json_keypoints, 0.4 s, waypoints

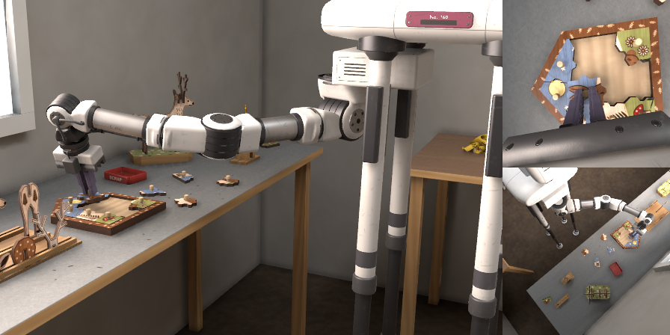R 773 355 918, 3 -35 -94, -100 -9 0, 10. Base. Camera -262 1586 1385, 42 -87 -25, -90 -43 1
{"arm": {"points": [769.2, 397.0, 1030.6, 788.0, 356.1, 918.4, 757.7, 353.3, 918.4]}, "base": [0.0, 0.0, 0.000]}

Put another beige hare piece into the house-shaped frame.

{"arm": {"points": [769.2, 398.1, 1028.1, 782.6, 356.5, 915.9, 762.5, 354.8, 916.0]}, "base": [0.0, 0.7, 0.000]}
